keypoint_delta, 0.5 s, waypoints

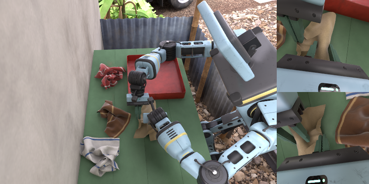R -1 949 706, 2 89 -45, -100 -1 -6, 2. L 74 951 698, -4 81 58, 100 1 5, 38. Base. Camera 974, 0 73 68, 100 0 0

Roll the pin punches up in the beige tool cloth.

R499499500515501501483500499 L499501501497501498508502499 B500500500
